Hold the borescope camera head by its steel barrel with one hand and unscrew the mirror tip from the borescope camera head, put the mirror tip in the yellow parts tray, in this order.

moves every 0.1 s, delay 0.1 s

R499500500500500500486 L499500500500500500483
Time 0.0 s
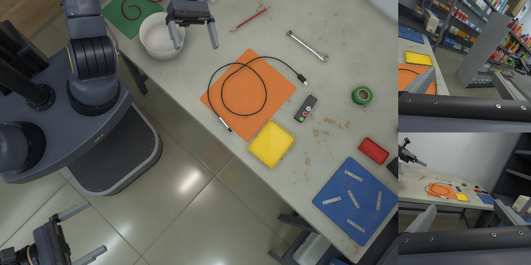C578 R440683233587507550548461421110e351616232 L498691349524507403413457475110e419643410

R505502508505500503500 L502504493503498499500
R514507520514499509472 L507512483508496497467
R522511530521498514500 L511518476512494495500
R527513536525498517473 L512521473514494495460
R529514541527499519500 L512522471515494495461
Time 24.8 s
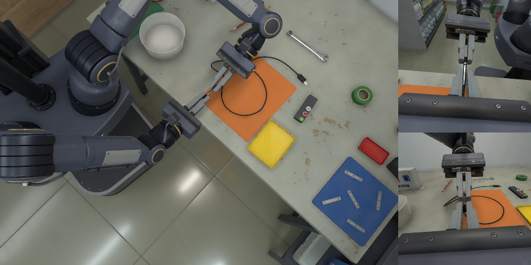C578 R504713322566520572575486435007e418640268 L509714327439545434426499568007e481650392

R498500500462489462500
R498500499462489462500e500500524
R499500499462489462500
R499500500463489463500
R498500499462489462500e500502525
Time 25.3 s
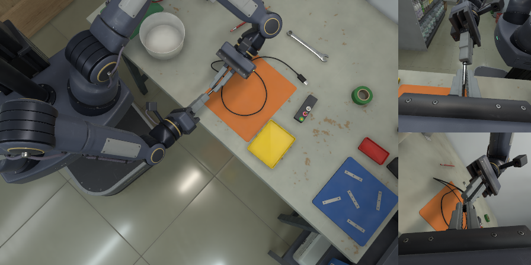C578 R504714322566520572540409489007e418639280 L509714327439545434426500568007e481650392

R498500499463489462500
R498499499462489462500
R499499499462490462500e498506527
R498499500463490463500
R498499500462489462500
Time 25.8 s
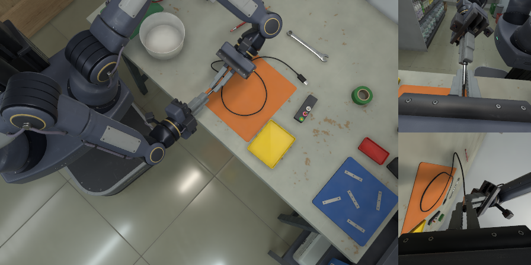C578 R504714322566520572466422553007e417641293 L509714327439545434426500568007e481650392

R498499499462489462500e499510526
R498499499462488461500
R498499500463489462500e499515527
R498499500471491470500
R498499500486496486500
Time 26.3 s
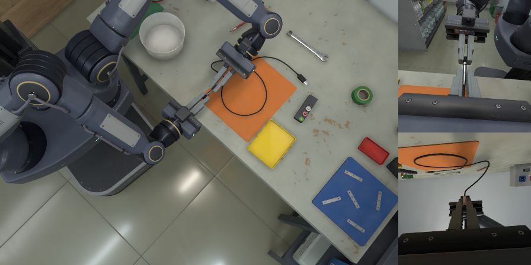C578 R504714322566521572425509566007e416647307 L509714327439545435427499568007e481650392

hold
R498499500500500500500
hold
R498499500500500500510
R498500500500500500509
R498500500501500501500
hold
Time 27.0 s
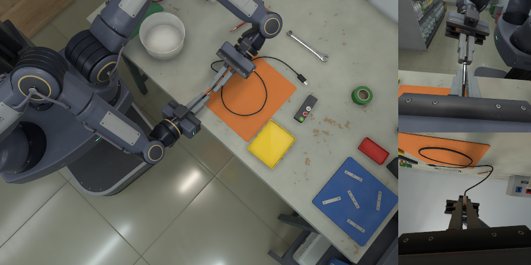C578 R504714322566521572425520563007e416649310 L509714327439544434427499568007e481650392

hold
hold
R498499500508503508500
R499499501523507524500e501491485
R499499501535510535500
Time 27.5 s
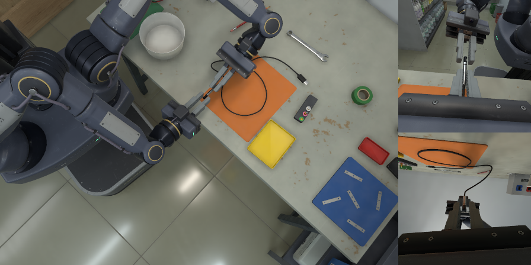C578 R504714322566521572425512566016e416648309 L509714327439545434426499568007e481650392

R499499500537511537500e502489475
R499499500538512538500
R499499501537511538500e502492476
R499499500537511538500
R499499500537511538500
